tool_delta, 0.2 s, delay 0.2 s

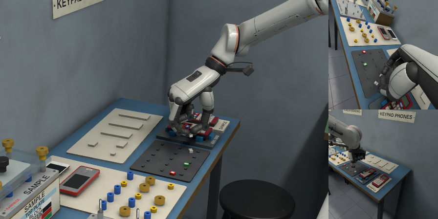R 99 646 1378, 2 100 -6, -93 -1 -36, 0, tips 24 53 154, 26 79 157, 9 63 91, -14 60 81, -31 59 74. Base. Camera 705, 2 38 92, 100 -5 0

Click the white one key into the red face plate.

R450475503496500554500t501504498i501497497m500500501r500500500l501500500 B500500500
